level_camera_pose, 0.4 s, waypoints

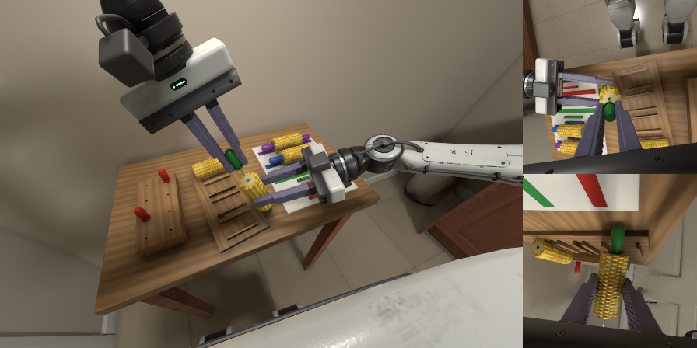R -6 331 237, -93 34 -11, 12 0 -99, 42. L -48 227 233, 33 94 4, -87 32 -37, 17. Base. Head -16 49. Camera 422, 0 75 66, 100 0 0
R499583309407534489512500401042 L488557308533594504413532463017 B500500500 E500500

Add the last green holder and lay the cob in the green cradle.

R499583309407534489512500401039 L491565309533594504413532463000
